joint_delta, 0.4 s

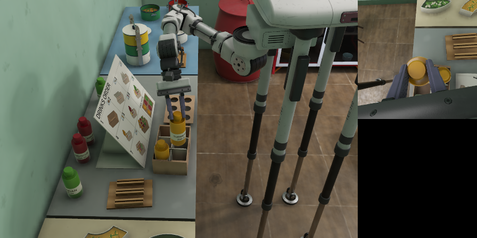R joints 53 98 -72 136 -63 62 -14, 527 217 268, -8 57 -82, 99 14 1, 31. Torso joints 635. Base. Camera 563 1164 1065, -3 -76 -65, -100 7 -3

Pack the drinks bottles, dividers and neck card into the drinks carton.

R504475421522428460495491 B500500500
